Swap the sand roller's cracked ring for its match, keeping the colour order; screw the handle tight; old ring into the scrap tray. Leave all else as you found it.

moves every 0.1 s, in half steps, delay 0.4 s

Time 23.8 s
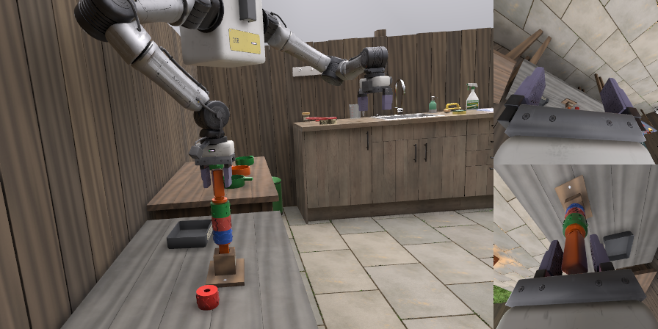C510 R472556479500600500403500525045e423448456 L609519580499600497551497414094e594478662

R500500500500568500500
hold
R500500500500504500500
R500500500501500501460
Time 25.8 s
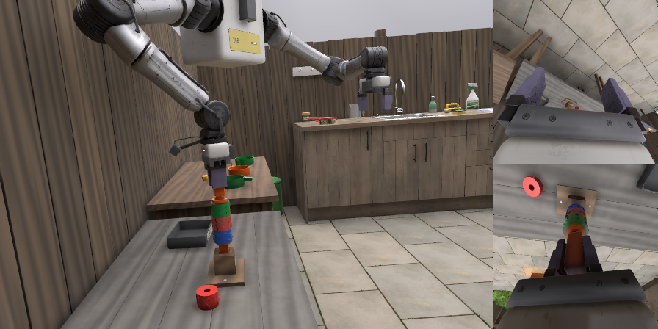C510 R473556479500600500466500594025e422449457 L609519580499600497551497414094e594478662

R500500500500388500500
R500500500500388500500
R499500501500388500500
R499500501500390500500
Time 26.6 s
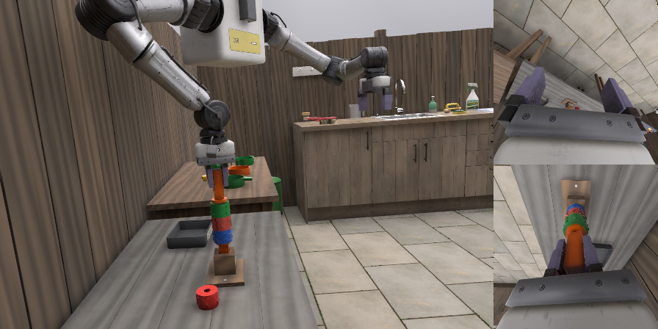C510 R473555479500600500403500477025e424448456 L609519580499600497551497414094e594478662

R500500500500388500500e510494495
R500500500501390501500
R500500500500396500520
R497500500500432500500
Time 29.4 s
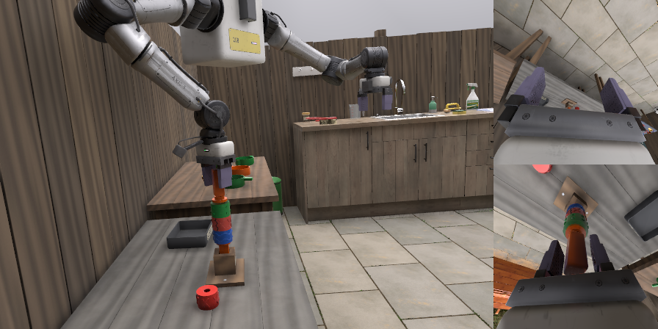C510 R472555479500600499433500574045e422449457 L609519580499600497551497414094e594478662

R500500500500612500500
R501498499500612500500
R497500500501610501500
R500500500500610500500
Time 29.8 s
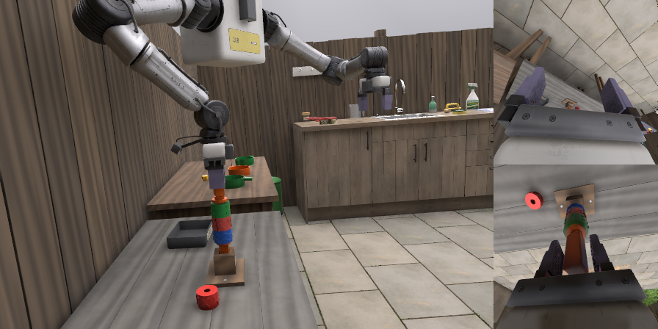C510 R472555479500600500505500600045e421449458 L609519580499600497551497414094e594478662

R501500501500604500500
R500500500500568500500
hold
R500500500500504500500
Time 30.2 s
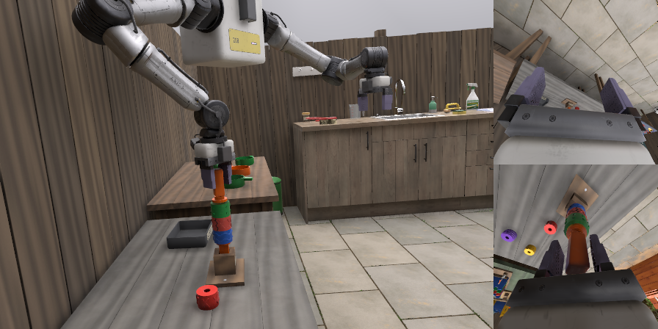C510 R472555479500600500574500567045e421449458 L609519580499600496551497414094e594478662

R500500500500500500460
R500500500500500500460
R500500500500500500460
hold
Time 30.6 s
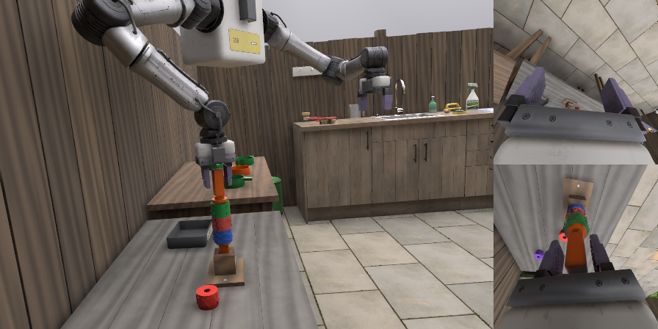C510 R472555479500600500595500532045e420450458 L609519580499600497551497414094e594478662

hold
R500500500500500500463
hold
hold
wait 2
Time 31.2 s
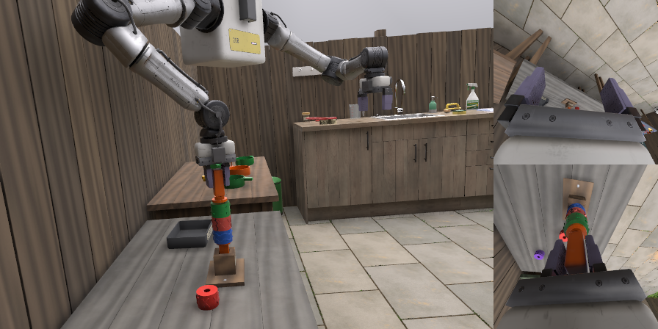C510 R472555479500600500595500532032e420450458 L609519580499600497551497414094e594478662

R500500500500456500500
R500500500500412500500
R500500500500390500500
R500500500500390500500
R500500500500390500500e508492494
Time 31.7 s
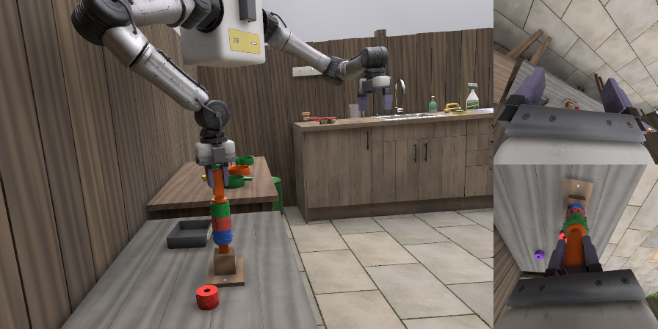C510 R472555479500600500595500532025e420450458 L609519580499600497551497414094e594478662

R500500500500388500500
R500500500500388500500
R500500500500388500500
R500500500500390500500
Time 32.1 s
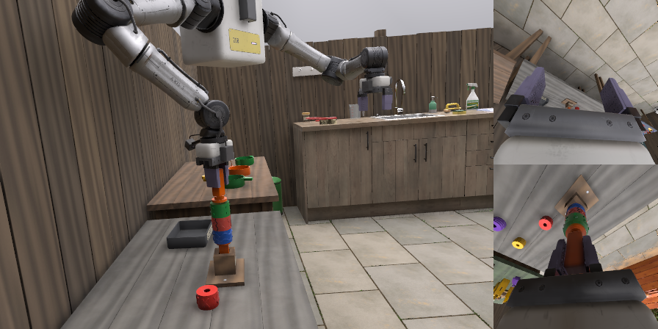C510 R473555479500600500545500589025e420450458 L609519580499600497551497414094e594478662

R500500500500390500500
R499500501500388500500
R499500501500388500500
R499500501500388500500
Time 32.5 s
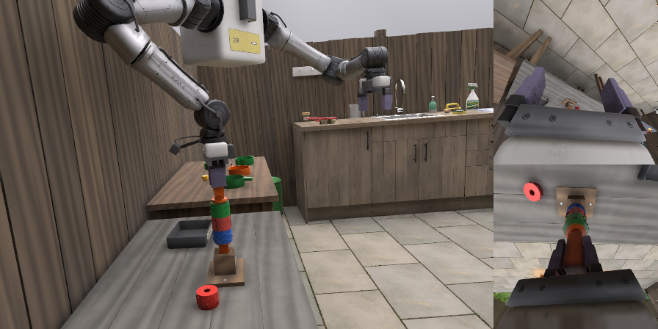C510 R473555479500600500468500595025e422449457 L609519580499600497551498414094e594478662

R500500500500390500500
R500500500500390500500
R500500500500390500500e507494496
R500500500500388500500
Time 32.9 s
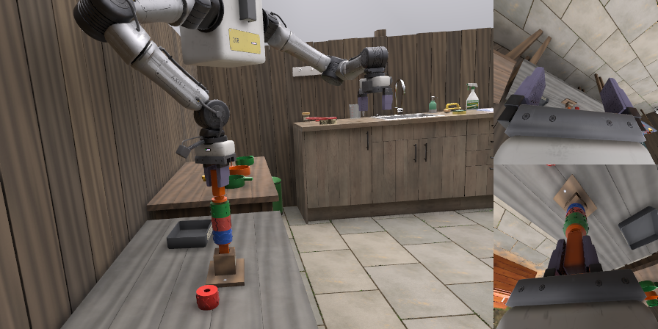C510 R473555479500600500415500553025e422448457 L609519580499600497551497414094e594478662

R500500500500388500500
R499500501500388500500
R499500501500388500500
R500500500500388500500
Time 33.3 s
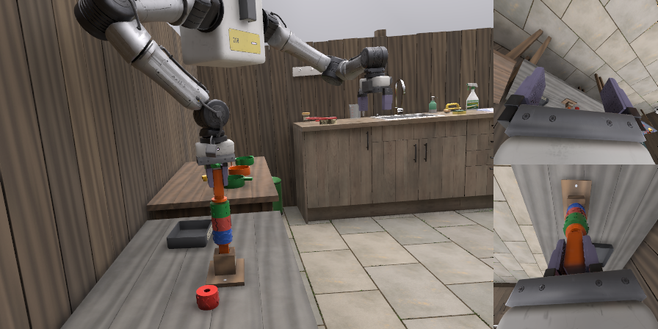C510 R473555479501600500402501478025e423448456 L609519580499600497551497414094e594478662

R500500500500390500500e511492494
R500500500500390500500
R500500500500396500520
R500500500500432500500
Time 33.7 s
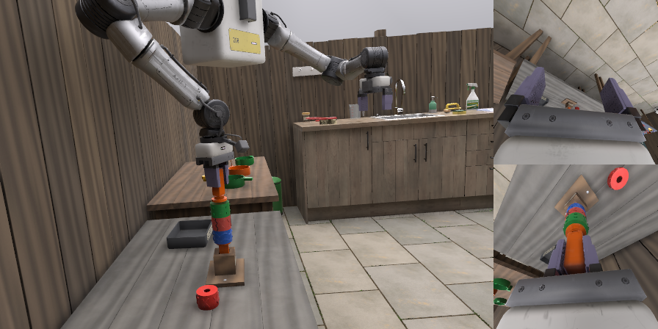C510 R473555479500600500456500410025e424447456 L609519580499600497551497414094e594478662

R499500501500472500500
hold
R500500500
hold
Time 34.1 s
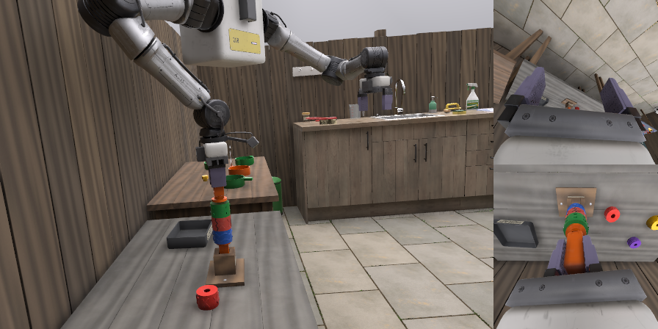C510 R473555479500600500528500404025e426446455 L609519580499600497551497414094e594478662

R501500499500508500500
R500500500500544500500
R500500500500584500500
R499500499500606500500
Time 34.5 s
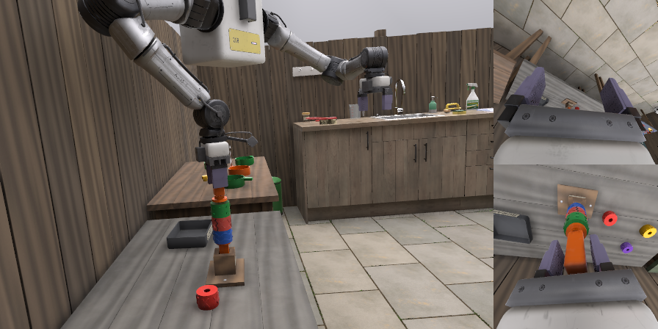C510 R472555479500600500533500406045e426446455 L609519580499600497551498414094e594478662

R500500500500610500500
R500500500500610500500
R500500500500610500500
R500500500500612500500
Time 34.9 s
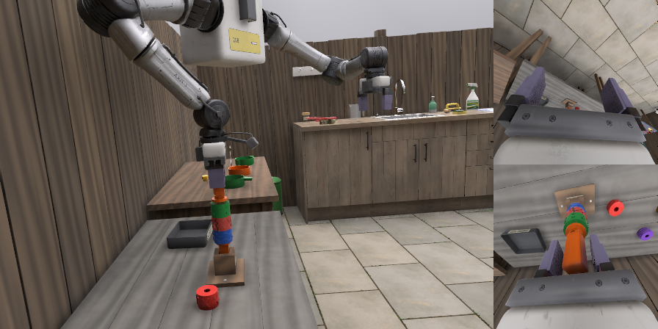C510 R473555479500600500504500400045e425446455 L609519580499600497551497414094e594478662

R500500500501612501500
R500500500501612501500
R500500500500610500500
R500500500500610500500
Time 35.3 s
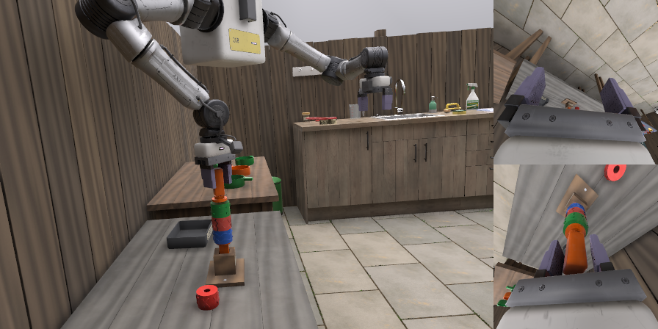C510 R472555479500600500426500433045e424447456 L609519580499600497551497414094e594478662

R500500500500610500500e500500500
R500500500500612500500
R500500500500612500500
R499500501501612501500
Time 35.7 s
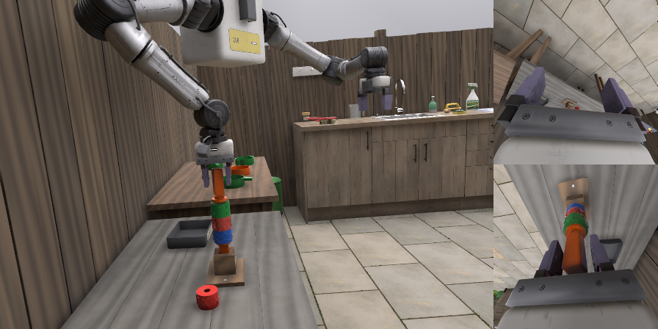C510 R473555479500600500400500505045e423448456 L609519580499600496551497414094e594478662

R500500500500610500500
R500500500500610500500
R500500500500612500500
R500500500501612501500
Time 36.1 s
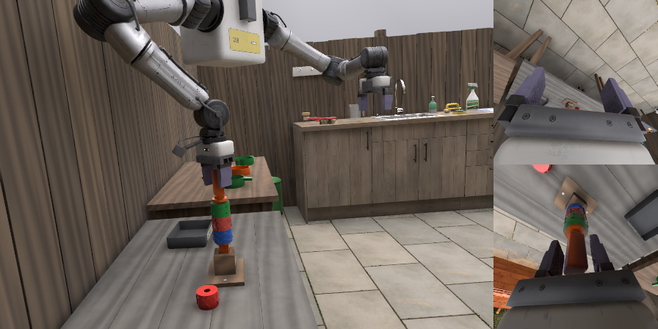C510 R473555479500600500426500568045e422448457 L609519580499600496551497414094e594478662

R500500500500610500500
R500500500500610500500
R500500500500612500500e501498499
R500500500500612500500
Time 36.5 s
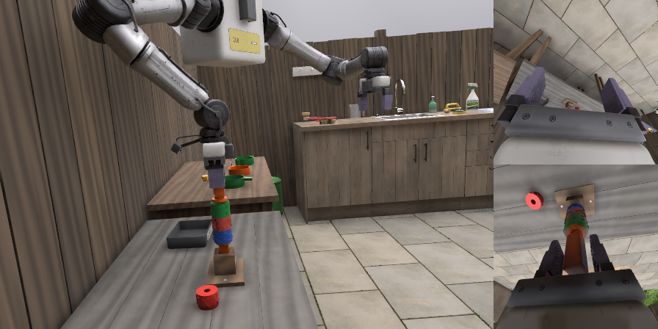C510 R473555479500600500506500600045e421449457 L609519580499600497551498414094e594478662

R501500499500604500500
R499500501500566500500
R500500500500528500500
hold
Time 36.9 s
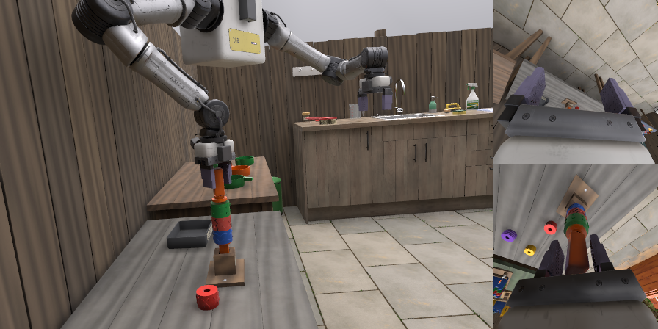C510 R472555479500600500568500574045e420449458 L609519580499600497551498414094e594478662

R500500500500500500460
R500500500500498500460
R500500500500498500460
hold
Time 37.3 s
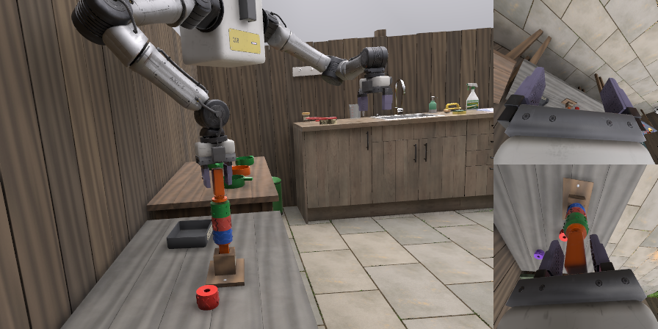C510 R473555479500600500595500532045e420449458 L609519580499600497551497414094e594478662

R500500500500500500460
hold
hold
hold
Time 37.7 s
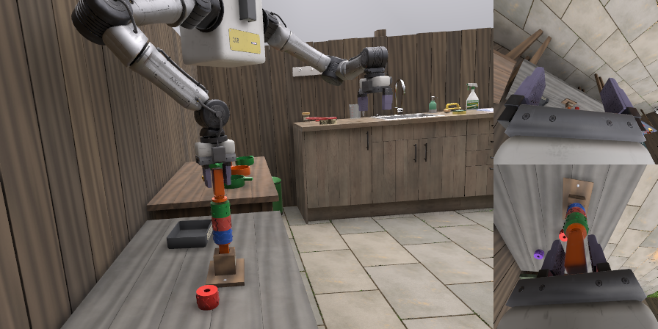C510 R473555479500600500594500533039e420449458 L609519580499600497551497414094e594478662

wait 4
R500500500500456500500
R500500500500414500500
R500500500500390500500
R500500500500390500500
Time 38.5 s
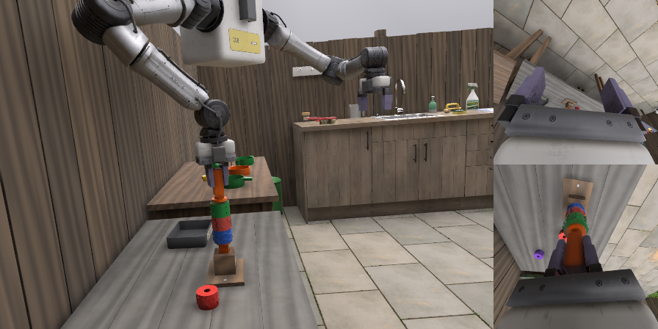C510 R473555479500600500594500533025e420449458 L609519580499600497551497414094e594478662

R500500500500388500500
R500500500500388500500
R499500501500388500500
R499500501500390500500
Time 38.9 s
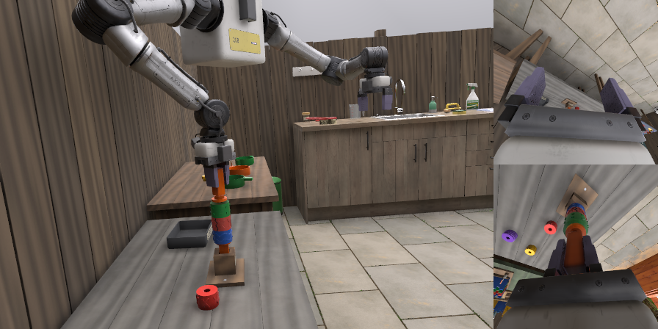C510 R473555479500600500561500579025e421449458 L609519580499600497551497414094e594478662

R500500500500390500500
R500500500500388500500
R500500500500388500500e510496495
R499500501500388500500
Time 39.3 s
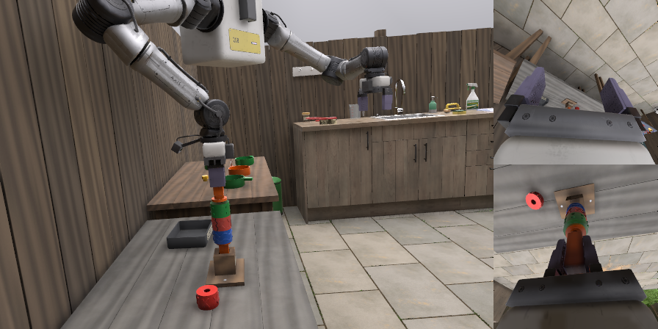C510 R473555479500600500487500599025e421449457 L609519580499600497551497414094e594478662

R500500500500390500500
R500500500500390500500
R499500499500388500500
R499500499500388500500
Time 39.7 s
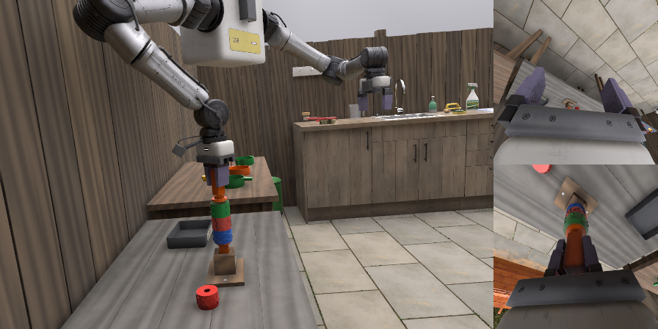C510 R473555479500600500421500561025e422448457 L609519580499600497551497414094e594478662

R500500500500388500500
R500500500500390500500
R499500501500388500500e510494495
R500500500500388500500
